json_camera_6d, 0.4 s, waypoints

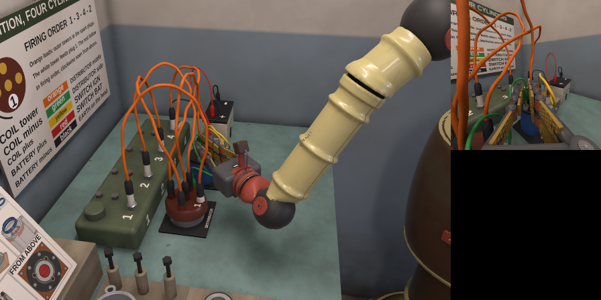R -55 -11 993, -53 -44 72, 84 -33 42, 12. Base. Camera 1471, 0 -83 -55
{"arm": {"position": [-0.055, -0.011, 0.993], "rotation": [-0.055, -0.836, -0.545, 0.844, -0.330, 0.422], "gripper": 0.012}, "base": [0.000, 0.000, 0.000]}

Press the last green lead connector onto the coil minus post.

{"arm": {"position": [-0.055, -0.002, 0.998], "rotation": [-0.055, -0.837, -0.545, 0.844, -0.330, 0.422], "gripper": 0.008}, "base": [0.000, 0.000, 0.000]}
